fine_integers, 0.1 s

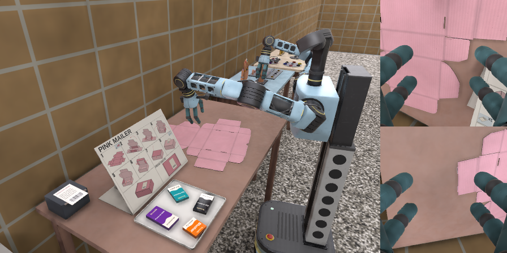R 321 -414 277, 9 27 -96, 7 96 28, 59, tips 19 -38 131, 19 38 131, -19 38 131, -19 -38 131. L 564 194 240, -17 -34 -93, -5 94 -33, 60, tips 19 38 131, 19 -38 131, -19 -38 131, -19 37 131. Base. Camera 220 1323 789, 28 -84 -46, -95 -31 -2
32129,-41355,27663,1190,30258,4259,5927,1857,-3766,13089,1857,3781,13113,-1857,3781,13113,-1857,-3782,13113,56450,19449,23955,311,-29235,5063,5984,1857,3814,13101,1857,-3791,13142,-1857,-3790,13141,-1857,3736,13145,0,0,0

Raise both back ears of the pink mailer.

38622,-40890,23449,1864,29764,7255,5982,1857,-3767,13083,1857,3818,13114,-1857,3818,13114,-1857,-3819,13114,56463,19417,23953,310,-29225,5067,5986,1857,3779,13141,1857,-3857,13146,-1857,-3857,13146,-1857,3769,13146,-5,7,1
